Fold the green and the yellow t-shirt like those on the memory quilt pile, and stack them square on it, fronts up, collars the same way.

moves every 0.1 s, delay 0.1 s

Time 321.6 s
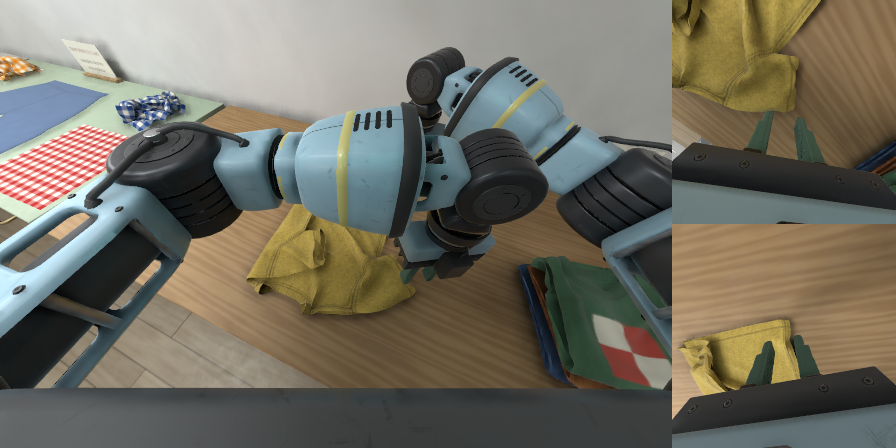C551 R540591363498599510592505462028e586548296 L534592293495600499599505516031e460541297 E500552

hold
hold
hold
hold
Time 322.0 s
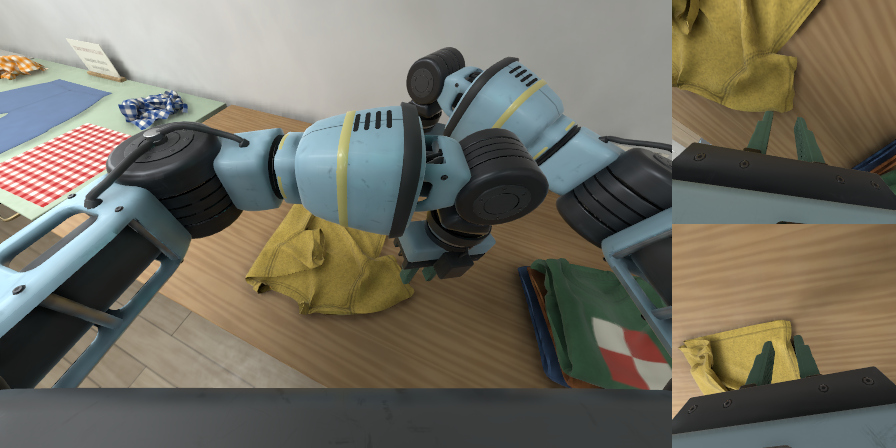C551 R540591363498599510592505462028e586548296 L534592293495600499599505516031e460541297 E500552

R501504500 L501504500
R501509501500500500497 L501508500500499500497
R502516502 L502515500500498500500
R502521502500501500496 L503521500500498500497
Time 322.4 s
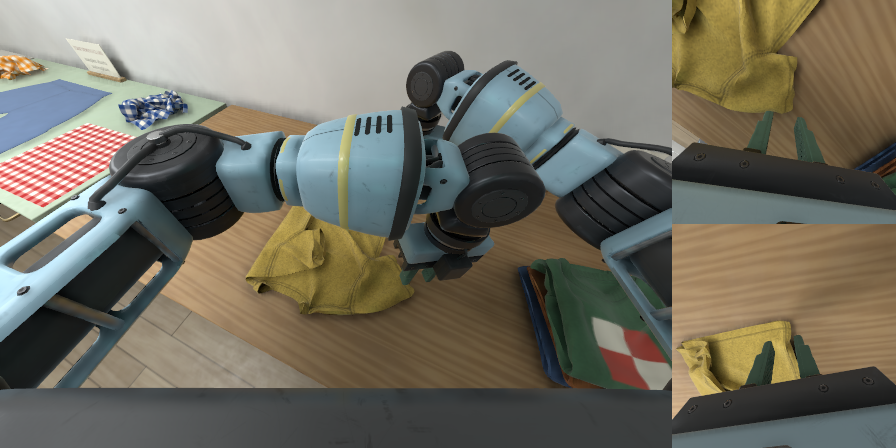C551 R540593363498599510592505462028e586549296 L534593293495600499599505516030e460542297 E500552

R502524501 L503523500
R501523501 L501522500500499500500
R501518500 L500517500
R500511500 L500512500
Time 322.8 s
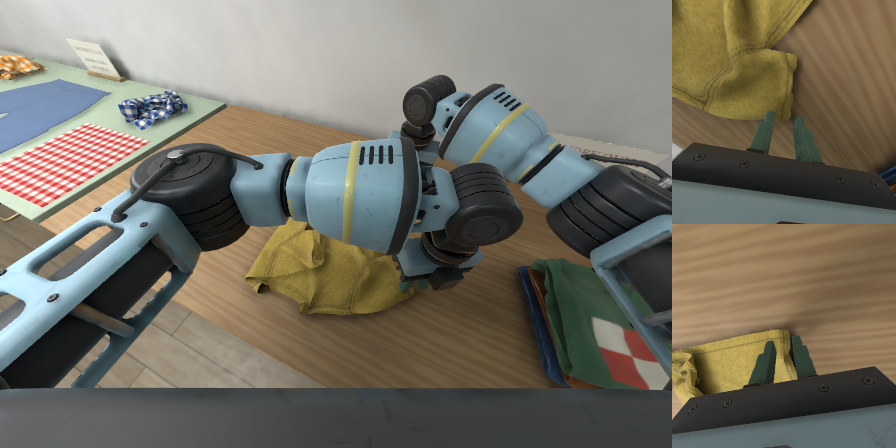C551 R541604364499600510592505461024e586555295 L535604293495600499598506519027e461548296 E500552

R500505500
L500501500
L500500500
hold
R500500500
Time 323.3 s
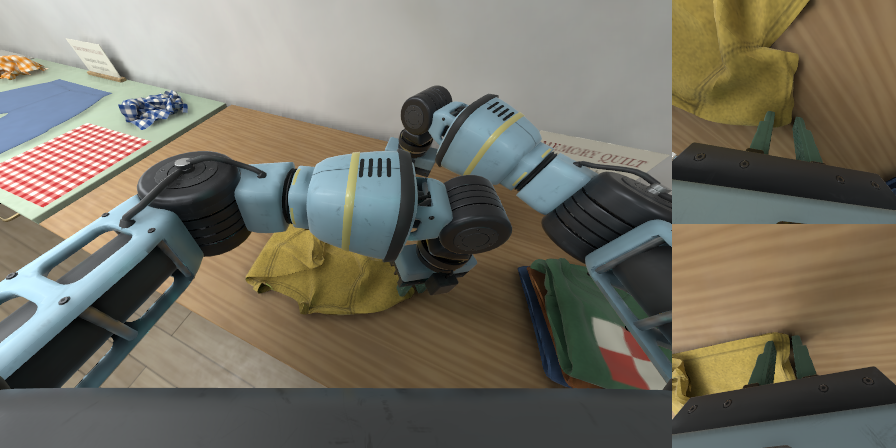C551 R541606364498599510592505462024e586556295 L535606293495600499598505519027e461549296 E500552

R500501500 L500501500500499500500
R500503500500501499500 L500503500
R500504500 L500503500
R500504500 L500503500
R500503500 L500503500
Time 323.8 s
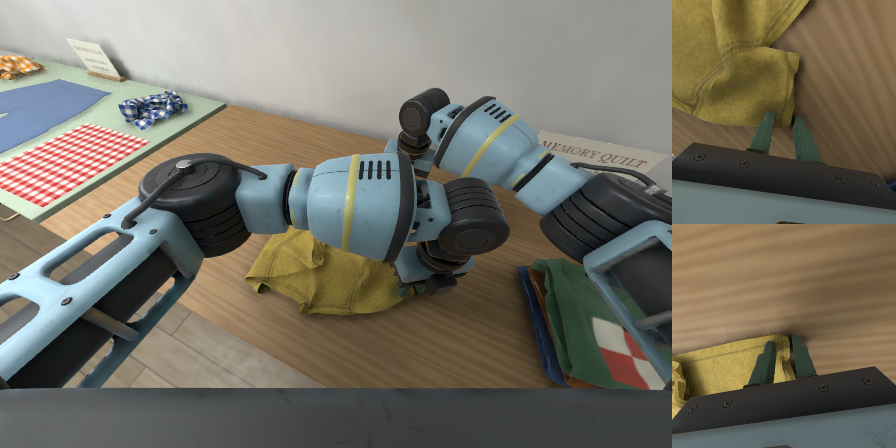C551 R541607364499600510592504461024e585556295 L535607293495600499598505520027e461549296 E500552

R500503501 L500503500
R500504501 L500504500
L500504500
L500504500
